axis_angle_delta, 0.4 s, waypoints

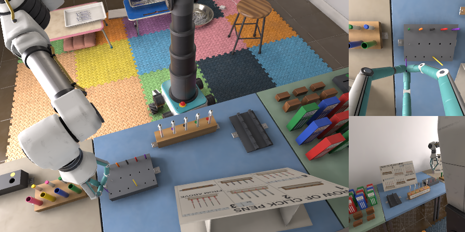R 565 -555 912, 0 0 -100, 62 79 0, 0, tips 0 -7 200, 5 3 200, -5 3 200. Camera 827 -406 1556, -50 20 -84, 43 90 -4

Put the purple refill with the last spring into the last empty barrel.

position: -3.8 1.1 2.0; rotation: 0.41 0.90 -0.10 0.2; thumb: 0.0 0.2 -0.1; index: -0.4 -0.2 -0.1; middle: 0.3 -0.2 -0.1
